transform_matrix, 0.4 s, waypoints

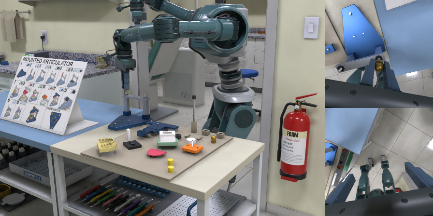R 398 -124 1191, 0 0 -100, 0 -100 0, 110. L 459 152 1006, -1 0 -100, 35 -94 -1, 18. Base. Camera 417 1707 1332, -7 -96 -26, -100 8 -2
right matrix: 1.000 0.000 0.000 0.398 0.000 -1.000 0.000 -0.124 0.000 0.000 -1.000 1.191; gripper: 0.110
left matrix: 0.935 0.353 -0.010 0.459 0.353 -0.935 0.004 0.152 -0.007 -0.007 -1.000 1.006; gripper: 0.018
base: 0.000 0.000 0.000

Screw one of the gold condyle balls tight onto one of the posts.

right matrix: 1.000 0.000 -0.001 0.398 0.000 -1.000 0.000 -0.124 -0.001 0.000 -1.000 1.191
left matrix: 0.936 0.352 -0.007 0.459 0.351 -0.936 -0.005 0.152 -0.008 0.002 -1.000 1.000; gripper: 0.000
